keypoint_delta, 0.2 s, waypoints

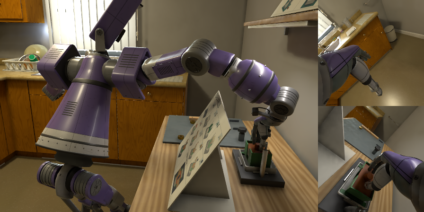R 370 392 837, -1 100 2, 6 -2 100, 36, tips 15 21 124, 24 72 126, 6 71 125, -10 42 61. L -325 349 1549, 0 100 0, -37 0 -93, 96, tips 15 12 123, 21 -106 124, 4 -106 125, -13 -107 122. Base. Camera 1356, 0 29 96, 100 -2 0

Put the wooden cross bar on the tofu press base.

R500500500500500505500500496t500501500i500500500m500500500r500499505 B500500500
